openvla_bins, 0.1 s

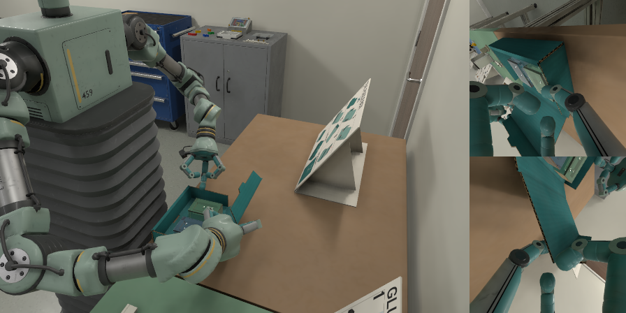R 2 167 807, 30 2 95, 19 -98 -4, 11, tips 0 -1 147, 17 9 108, -17 10 109. L -97 88 1055, -4 95 -32, 2 32 95, 11, tips 0 -2 146, 16 -9 108, -17 -10 108. Base. Camera 688, 1 -85 -53

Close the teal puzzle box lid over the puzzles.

120 123 128 128 128 128 19 128 128 128 128 128 128 128 128 128 128 128 128 128 128 128 41 128 129 128 128 128 128 128 128 128 128 128 128
